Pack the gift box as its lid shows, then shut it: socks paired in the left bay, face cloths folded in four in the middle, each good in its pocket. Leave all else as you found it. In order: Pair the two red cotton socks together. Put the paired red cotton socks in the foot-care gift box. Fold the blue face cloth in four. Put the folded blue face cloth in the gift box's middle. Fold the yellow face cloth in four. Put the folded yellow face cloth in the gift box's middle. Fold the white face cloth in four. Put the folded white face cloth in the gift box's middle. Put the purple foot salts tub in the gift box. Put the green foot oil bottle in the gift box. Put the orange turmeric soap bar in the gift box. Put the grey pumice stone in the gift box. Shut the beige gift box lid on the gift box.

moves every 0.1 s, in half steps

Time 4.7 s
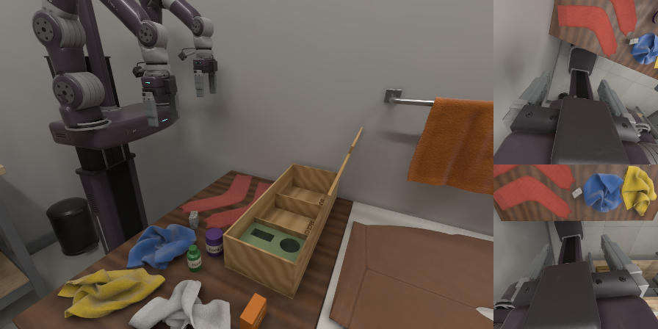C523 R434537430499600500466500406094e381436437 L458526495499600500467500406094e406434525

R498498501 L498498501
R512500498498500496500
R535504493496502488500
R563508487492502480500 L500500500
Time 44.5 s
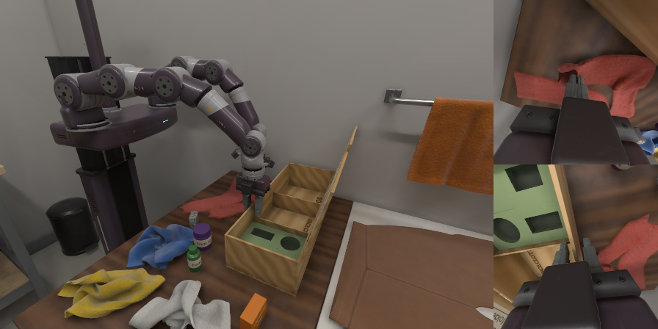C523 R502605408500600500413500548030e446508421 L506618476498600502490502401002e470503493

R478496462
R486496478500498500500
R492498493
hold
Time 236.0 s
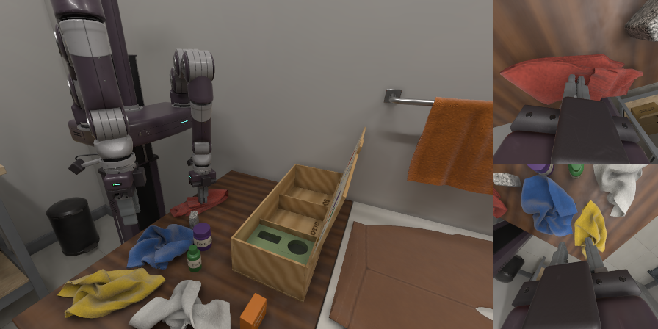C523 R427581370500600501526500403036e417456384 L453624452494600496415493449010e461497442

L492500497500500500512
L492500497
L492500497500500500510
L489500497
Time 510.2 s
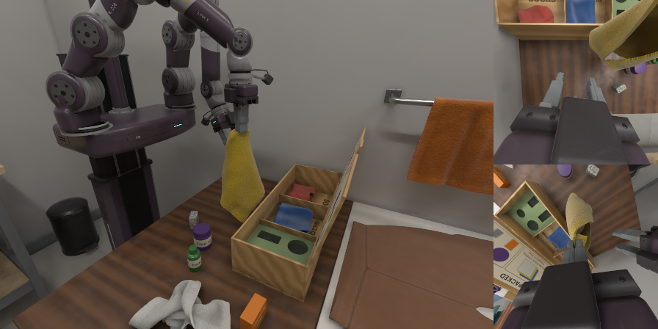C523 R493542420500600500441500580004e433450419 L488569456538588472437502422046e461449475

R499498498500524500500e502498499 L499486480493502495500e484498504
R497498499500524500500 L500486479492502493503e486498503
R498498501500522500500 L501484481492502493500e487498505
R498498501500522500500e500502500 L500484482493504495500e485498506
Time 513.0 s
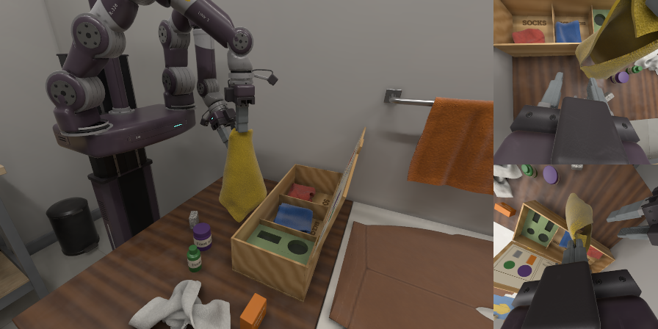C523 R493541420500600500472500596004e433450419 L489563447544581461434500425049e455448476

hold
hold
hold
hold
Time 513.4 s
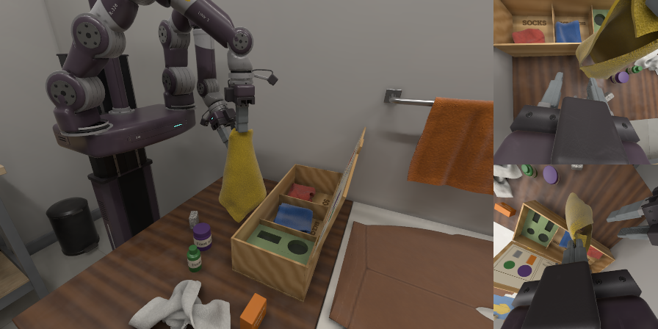C523 R493541420500600500472500596004e433450419 L489563447544581461434500425049e455448476

hold
hold
hold
hold
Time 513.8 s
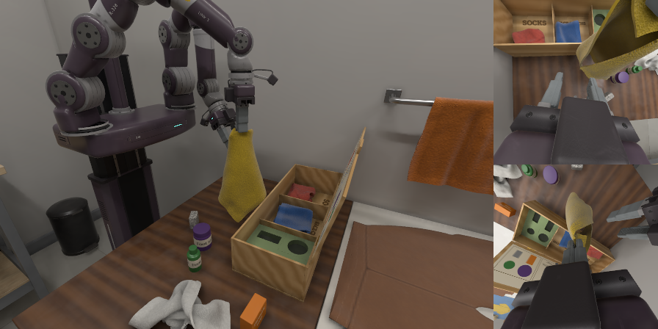C523 R493541420500600500472500596004e433450419 L489563447544581461434500425049e455448476

hold
hold
hold
hold
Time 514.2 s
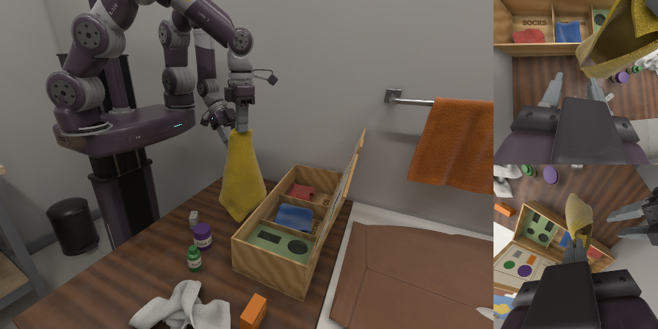C523 R493541420500600500472500596004e433450419 L489563447544581461434500425049e455448476

hold
hold
hold
hold
hold
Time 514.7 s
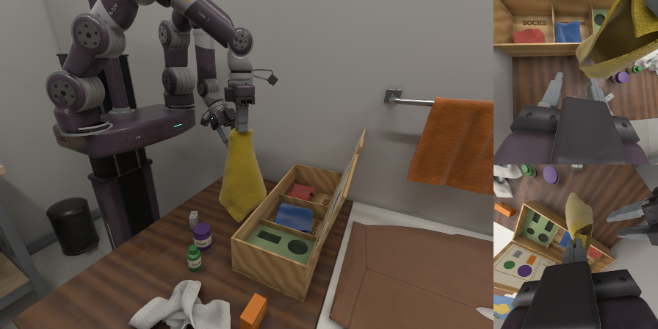C523 R493541420500600500472500596004e433450419 L489563447544581461434500425049e455448476

hold
hold
hold
hold
hold
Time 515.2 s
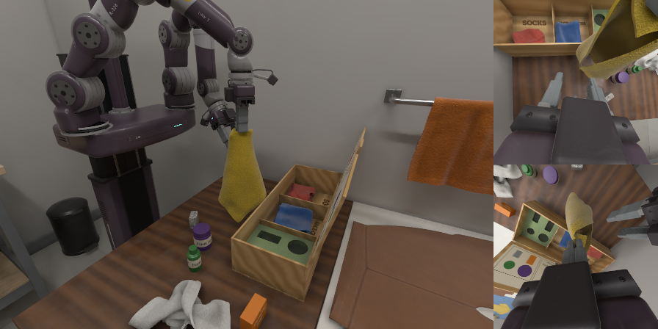C523 R493541420500600500472500596004e433450419 L489563447544581461434500425049e455448476

L503498494499500498500
L511498487498500496500
L521500480497500495500
L526500477497500495500
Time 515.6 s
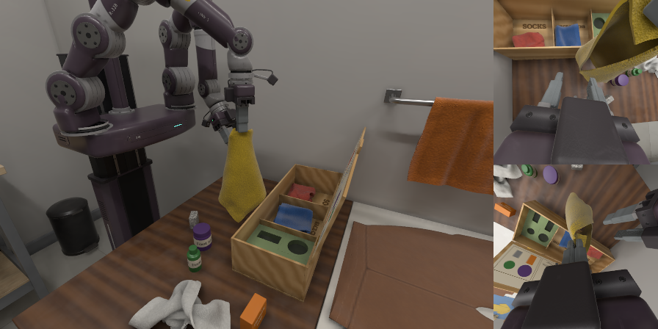C523 R493541420500600500472500596004e433450419 L491563445545580460434500425049e456449475

L526508477495498496500
L521516480495498496500
L519524481495500496500
L518526482495500496500
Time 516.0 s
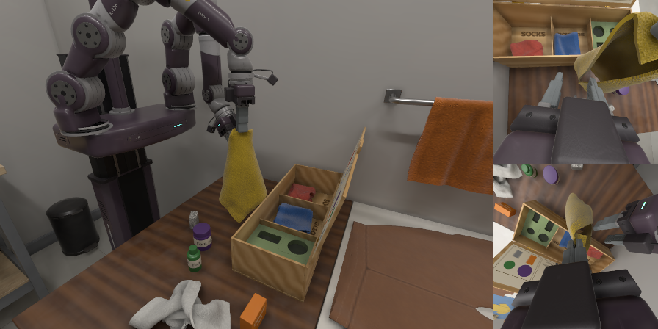C523 R493541420500600500472500596004e433450419 L497567440548577459435500424049e461453471

L517528484495500494500
L517526484
L512520489498500496500
L507514492498500496500
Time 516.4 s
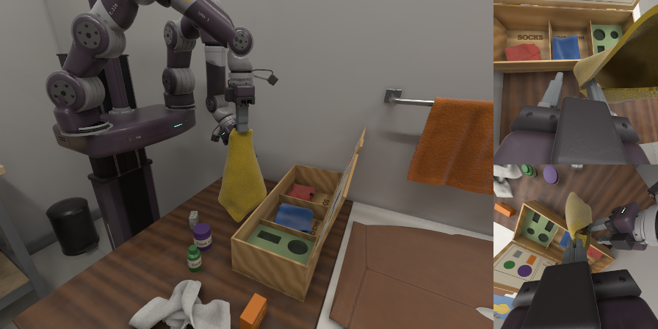C523 R493541420500600500472500596004e433450419 L501573437550575457435500424049e466460467

L501506497
hold
hold
hold
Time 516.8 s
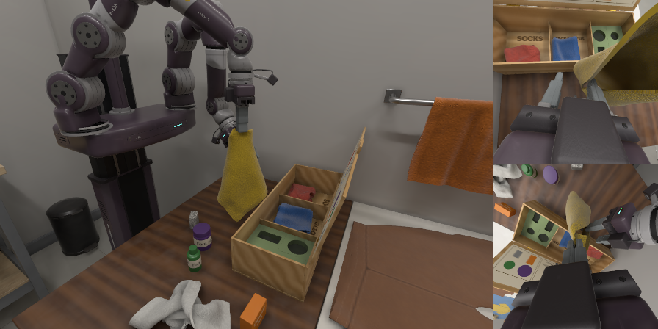C523 R493541420500600500472500596004e433450419 L501574437551574456435500424049e467462466

hold
hold
hold
hold
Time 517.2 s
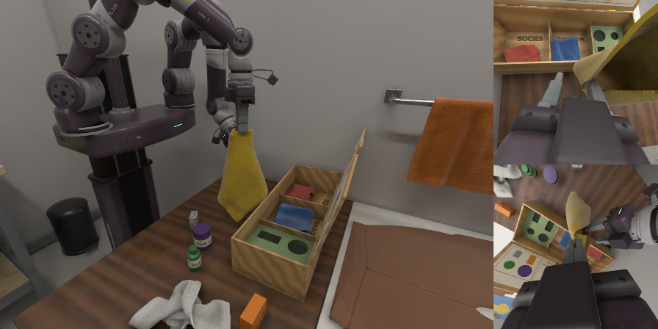C523 R493541420500600500472500596004e433450419 L501574437551574456435500424049e467462466

hold
hold
hold
hold
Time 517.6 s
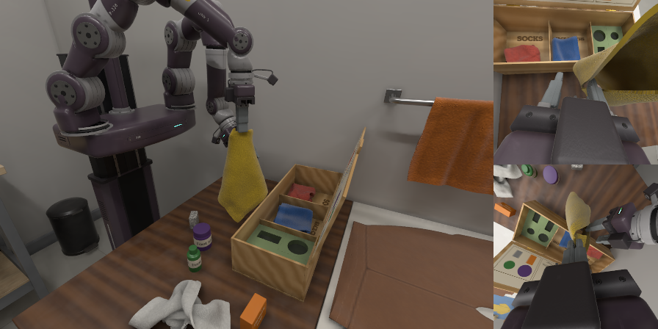C523 R493541420500600500472500596004e433450419 L501574437551574456435500424049e467462466

hold
hold
hold
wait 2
L498504501499500498500
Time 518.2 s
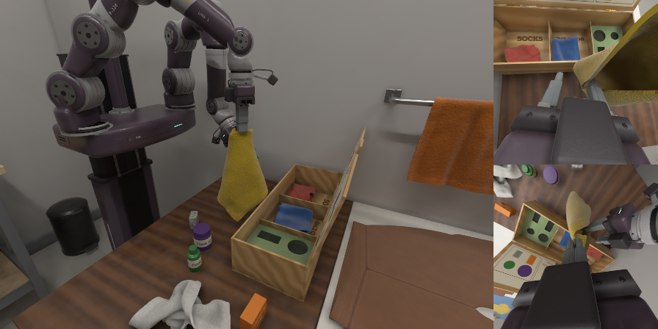C523 R493541420500600500472500596004e433450419 L501574437551574456435500424049e467462466

L496510502495500496500
L496516500495500494500
L494520501494500492496
L495522503494500492500
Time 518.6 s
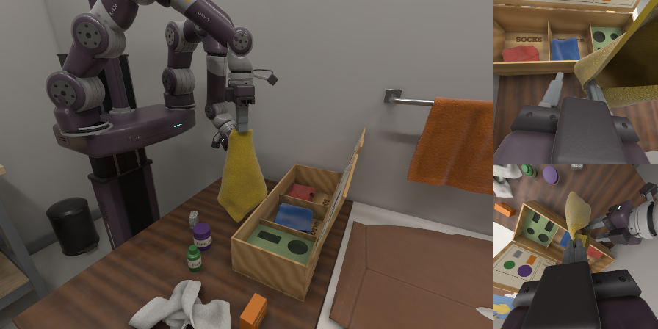C523 R493541420500600500472500596004e433450419 L501577437554570454435500424045e469467464

L495524503494500492500
L495524503492500493500
L495520503492500493497
L495516503495500494500
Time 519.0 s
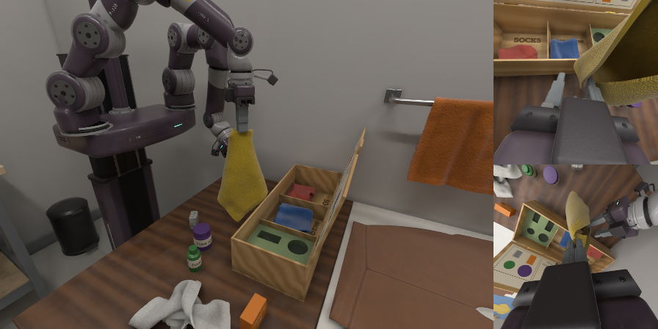C523 R493541420500600500472500596004e433450419 L500582437557565450435500424042e472476461

L495512503497500495500
hold
hold
hold
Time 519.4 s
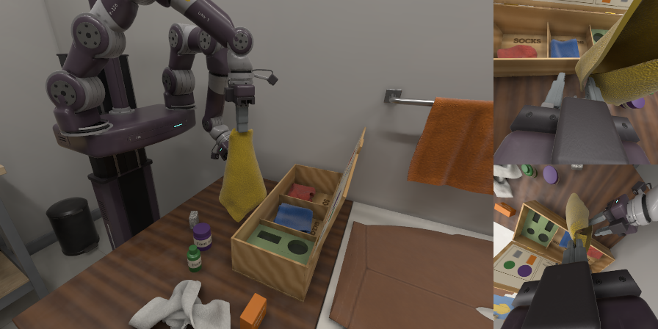C523 R493541420500600500472500596004e433450419 L500584438559563449435500424042e473479460

hold
hold
hold
hold
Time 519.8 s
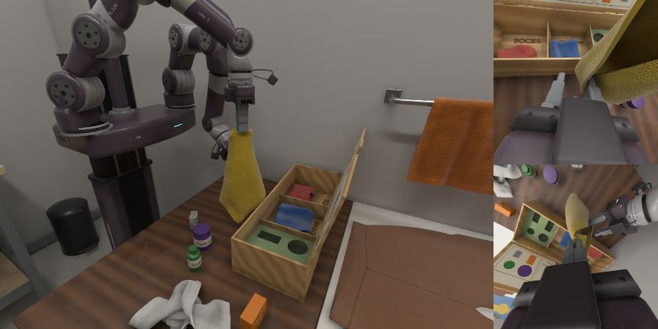C523 R493541420500600500472500596004e433450419 L500584438559563449435500424042e473479460

hold
hold
hold
hold
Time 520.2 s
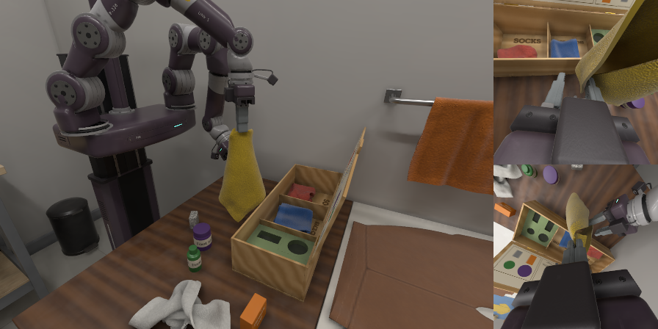C523 R493541420500600500472500596004e433450419 L500584438559563449435500424042e473479460

hold
hold
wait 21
L490504507
L483510511
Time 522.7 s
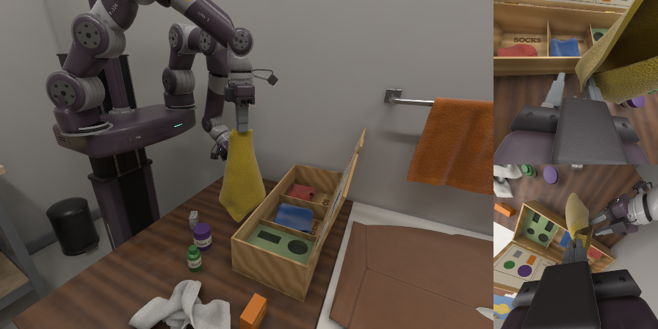C523 R493541420500600500472500596004e433450419 L499585439559563449435500424042e473479460

L487508509
hold
hold
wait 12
L494498497499500498486
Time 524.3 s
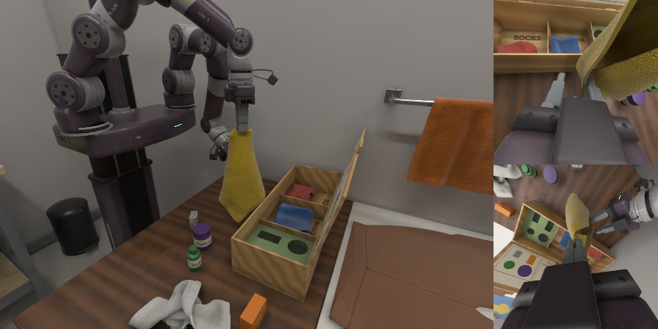C523 R493541420500600500472500596004e433450419 L498585439559563449435500424042e473481460

L490498494499500498472
L488498490
L490498489500502500486
L491498491
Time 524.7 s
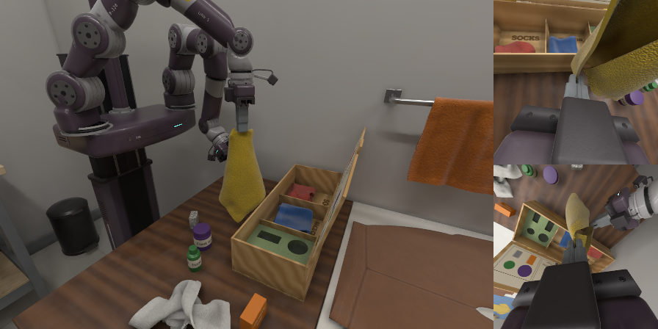C523 R493541420500600500472500596004e433450419 L496585438559563449434500425003e471481458

L492498493
hold
hold
hold
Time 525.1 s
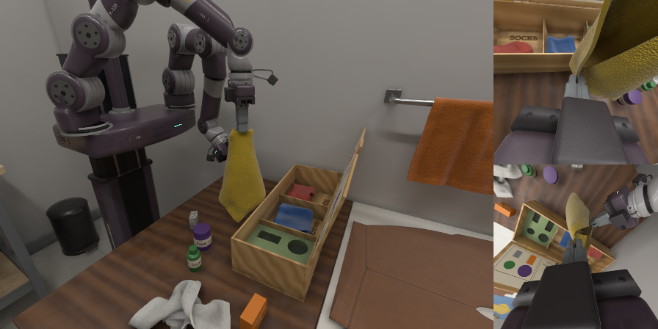C523 R493541420500600500472500596004e433450419 L496585437559563449434500425003e470481457

hold
hold
hold
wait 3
R497502499500492500500 L500498504
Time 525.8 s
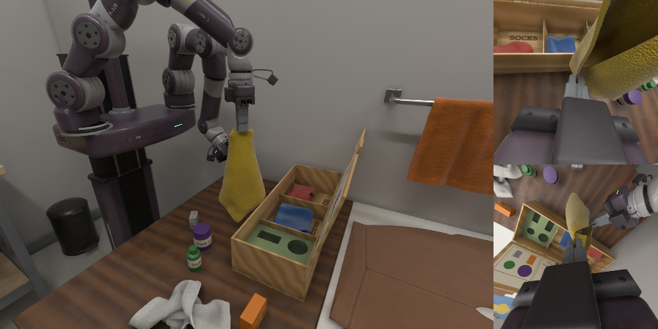C523 R493541420500600500471500596004e433450419 L496585437559563449434500425003e470481457

R497504499500482500500 L503498510498502501500
R496506502500476500500 L505498513500504500500
R496506502500474500500 L505498513504502498500
R496508502500472500500 L505498513505500497500
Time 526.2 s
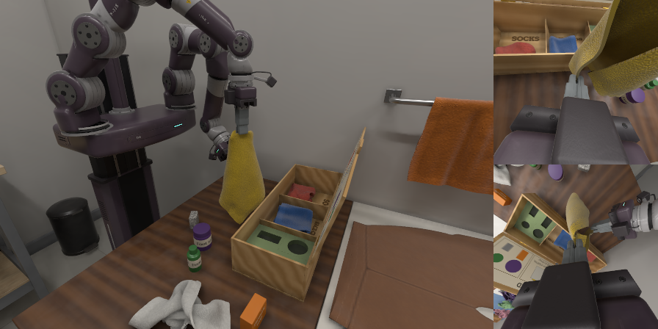C523 R493543420500600500455500589004e434450419 L497585439558563448433501426003e473481460

R496506500500472500500 L505496513507500496500
R494506501500472500500 L505496513507502496500
R495506503500472500500 L506496515507502496500
R495508503500472500500 L506496515510502497500
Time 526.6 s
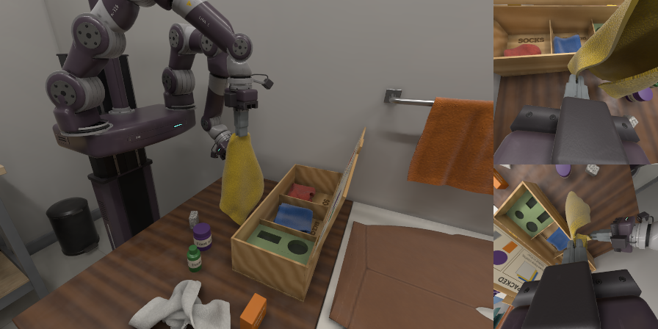C523 R493545421500600500438500578004e434451419 L498585442559564451432507427003e474480462

R493508504500470500500 L507494517510502497500
R493508504501470497500 L507494517512502496500
R493508504501470497500 L505494518512504496500
R492506502500470500500 L505494518512504496500
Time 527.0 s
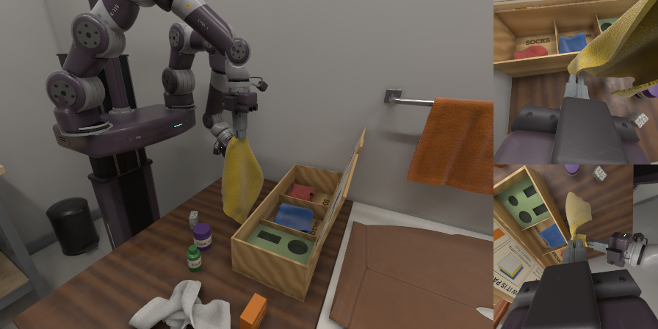C523 R492547421500600500422500563004e434451419 L500584446559567455431514429003e475477465

R493506504500470500500 L507494517513504495500
R493508504500470500500 L507494517513504495500
R491508505500470500500 L505492518514504497500
R490508503500468500500 L506492520514506497500
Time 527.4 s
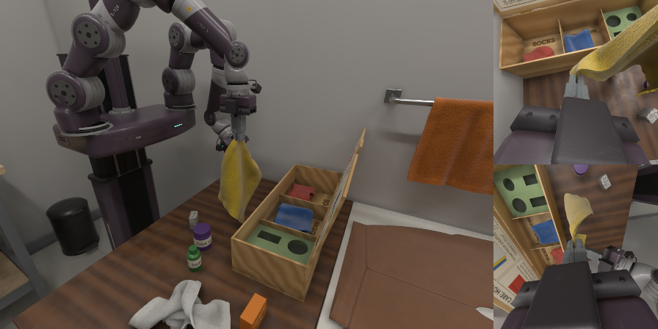C523 R491549422500600500411500545004e434451419 L502583450559570459429522433003e475474467

R491508505500468500500 L506492520514506497500
R491508505500468500500 L507492521514506497500
R489508506500468500500 L507490521517508498500
R489510506500466500500 L506488524520510499500
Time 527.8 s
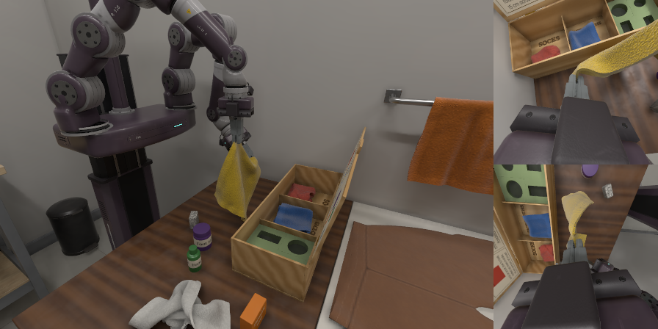C523 R489551423500600501403500522004e435451420 L504581454558573464425530441003e476471471

R488510507499464498500 L504486525522510500500
R486510507499462498500 L503484528522512500500
R484508508500462500500 L502482530525514500500
R484510508500464500500 L502480530526516502500
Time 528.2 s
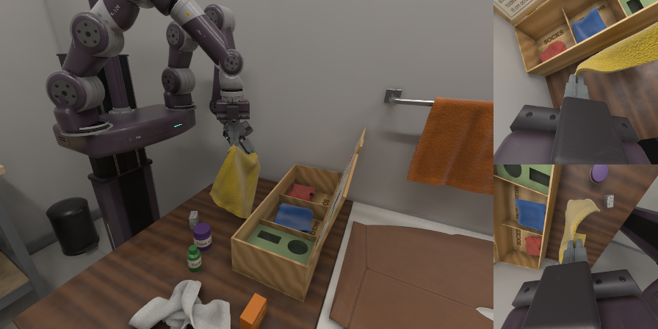C523 R487554425500600500400500495004e434451421 L505578460555579472420539454003e474464475

R484510508500464500500 L501480529525518505500
R483508511500466500500 L501480527525518505500
R483508511500468500500 L498480526526520507500
R482508509500472500500 L496480527524520508500
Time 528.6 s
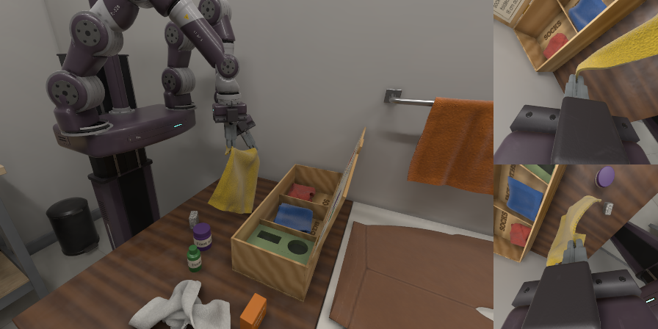C523 R484556427500600500404500471004e434451422 L505574466547586479413541473003e471456480

R482508509500476500500 L495478525523520509500
R481506510500480500500 L495480521521520509500
R482506509500484500500 L494480519518520509500
R485504510500490500500 L491482518516520510500
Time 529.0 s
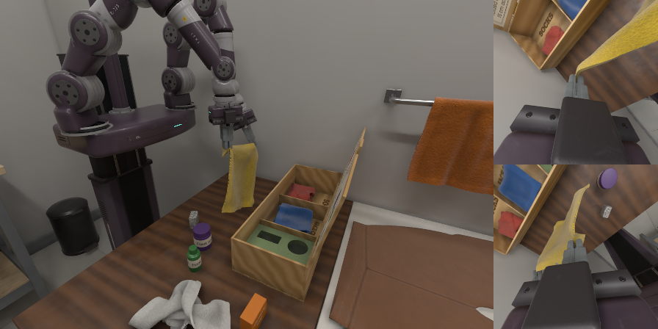C523 R481558429500600500409500459004e433450423 L504570470539591485408538492003e467450484

R483504511500494500500 L490482516516520510500
R483502511500496500500 L490482515515520510500
R483502511500496500500 L488480515515520510500
R482504509500496500500 L488480515513518511500
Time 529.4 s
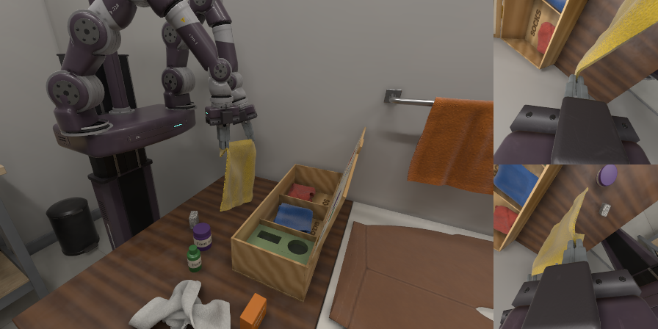C523 R478559431500600500410500456004e432450424 L502567474530595489405531510003e464446487

R484504508 L490482515513518511500e501482506
R487502509500498500500 L490484515511518512500
R487502509500498500500 L490484512510518511500
R487502509500496500500 L488488515510516511500
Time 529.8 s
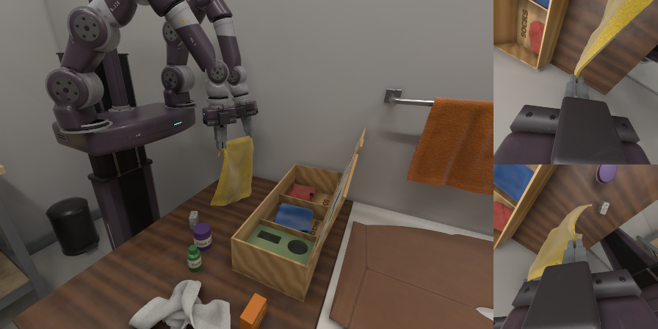C523 R475560433500600500411500455004e432449426 L500563476521598494405521524003e463443488

R487498509 L489486513507514510500
R487500509 L489486508505512509500
R486500507 L489486508506514511500
R486500507 L487484509507516512500
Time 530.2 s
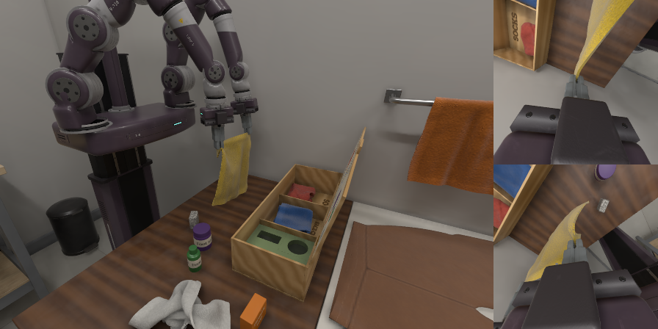C523 R473560435500600500411500454004e431448427 L498561479512599496407513534003e462441489

R485500510500498500500 L485482510507518512500
R486500512 L485482510507518512500
R486500512 L483484511505518513500
R487500509 L484484508505516513500
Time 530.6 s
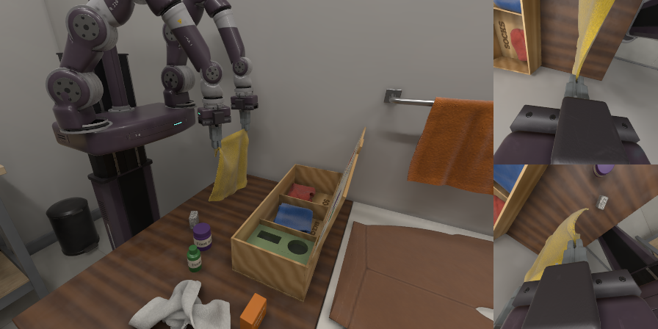C523 R471560438500600500412500453004e430448428 L496558481503600498411503546003e460439490

R489498506 L488488507503512510500
L492494502
R496498500
hold
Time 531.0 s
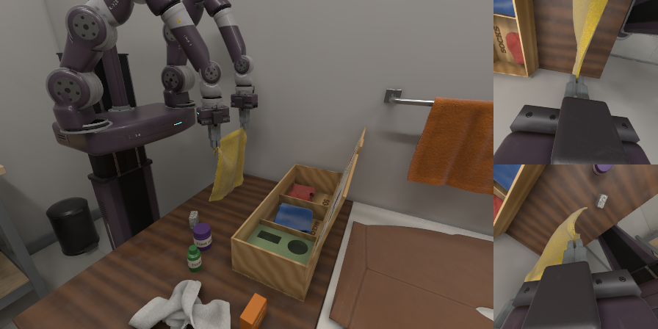C523 R470560438500600500412500453004e429447428 L495557481500600499413500550003e460439491

hold
hold
hold
hold
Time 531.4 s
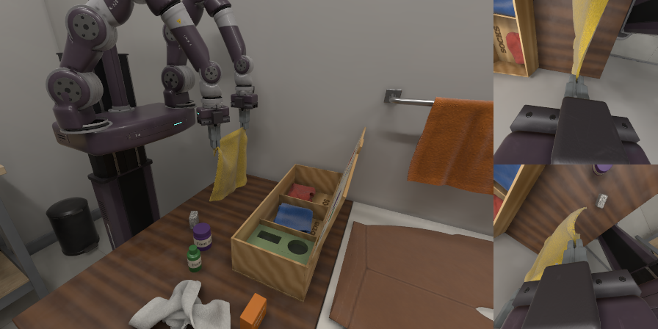C523 R470560438500600500412500453004e429447429 L495557481500600499413500550003e460439491

hold
hold
hold
hold
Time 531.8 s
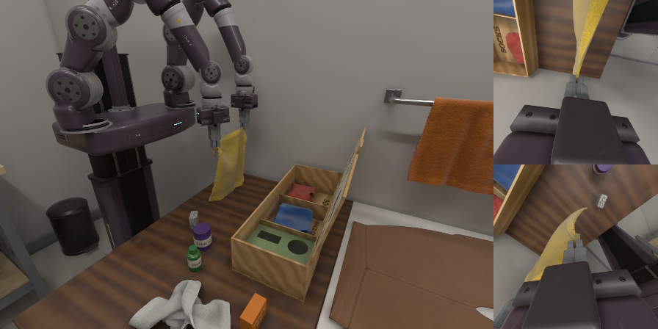C523 R470560438500600500412500453004e429447428 L495557481500600499413500550003e460439491

hold
hold
hold
hold
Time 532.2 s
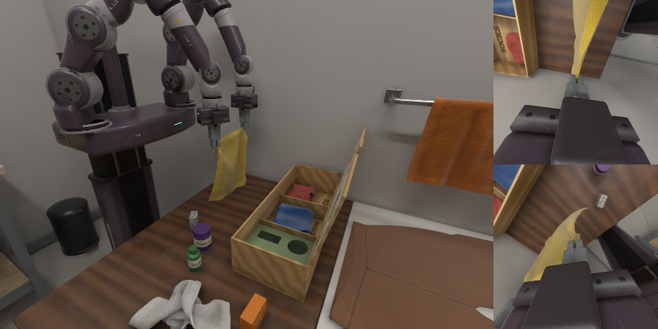C523 R470560438500600500412500453004e429447428 L495557481500600499413500550003e460439491

hold
hold
hold
hold
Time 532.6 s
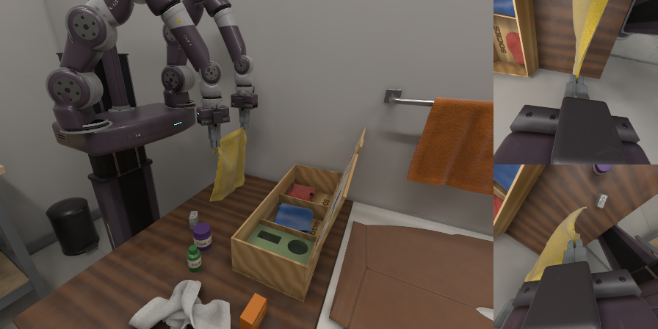C523 R470560438500600500412500453004e429447428 L495557481500600499413500550003e460439491

hold
hold
hold
hold
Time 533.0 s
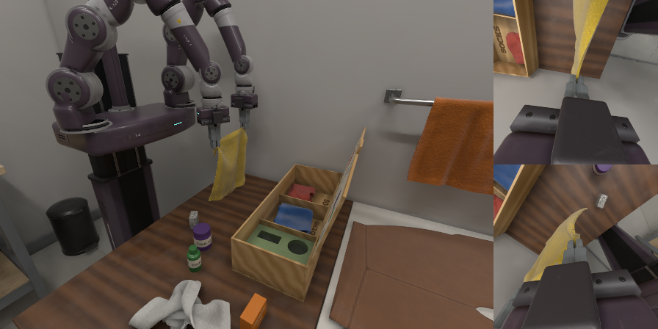C523 R470560438500600500412500453004e429447428 L495557481500600499413500550003e460439491

hold
hold
hold
hold
hold
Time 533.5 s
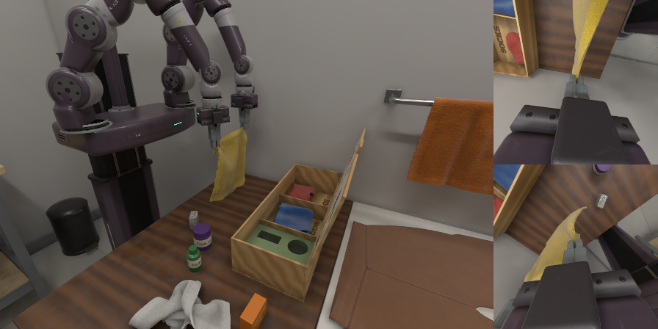C523 R470560438500600500412500453004e429447428 L495557481500600499413500550003e460439491

R496512502500504500500 L496504502
R496524505502510499500 L495508503502500499500
R497530506502512499500 L496512505
R497530506500512500500 L496512505
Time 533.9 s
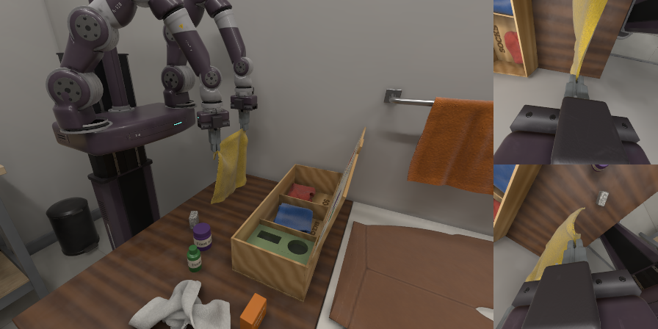C523 R470564439500600500409500459004e432450429 L494558482500600500413500550003e461440490

R497530506500512500500 L496514505
R496528505500510500500 L496514502
R496526502500510500500 L498516501
R498526501500510500500 L497516499
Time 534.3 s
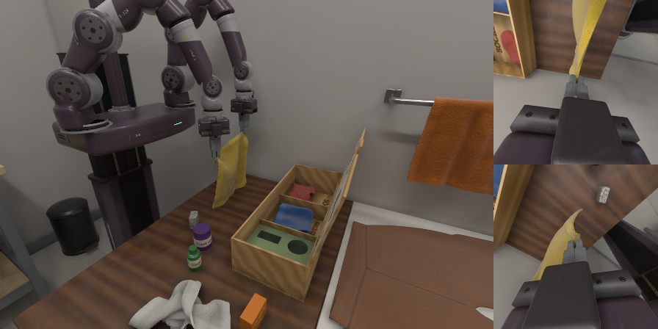C523 R470571440500600500406500466004e436454431 L494562483500600500413500549003e464442490

R500524500502510499500 L497516499
R499520498501508497500 L499516498
R500520496499506498500 L501516497
R502520495500506500500 L504518495
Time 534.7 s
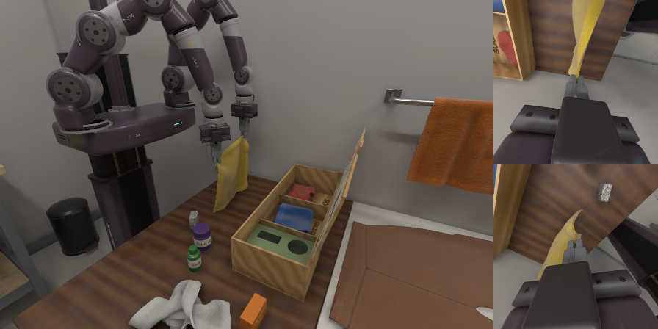C523 R470576440500600500404500471004e439457432 L495566482500600500413500549003e468444489

R508520494 L506520495
R510520493500502500500 L510520493
R513522491 L512522489
R519524488 L518522486
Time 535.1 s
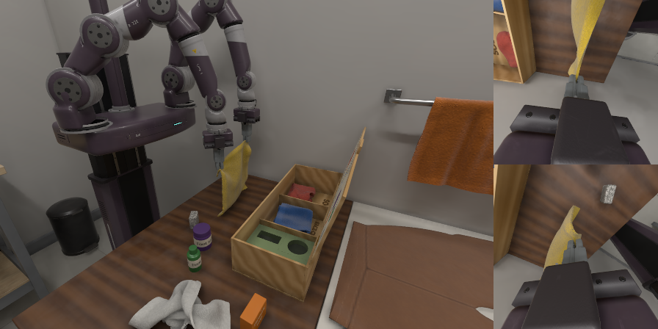C523 R473581439499600500404500473004e442461431 L497571481500600500413500549003e473448487

R521526484 L519524485
R523526483 L522524486
R523526483 L526526484
R524526485 L525526483
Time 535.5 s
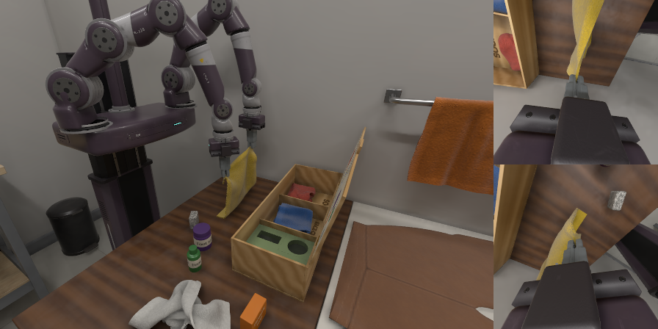C523 R478586436499600501404500473004e447467429 L503576478500600500413499549003e479453484

R523528483 L525528483
R525528483 L526528484
R525528483 L526528484
R525528483 L525526483
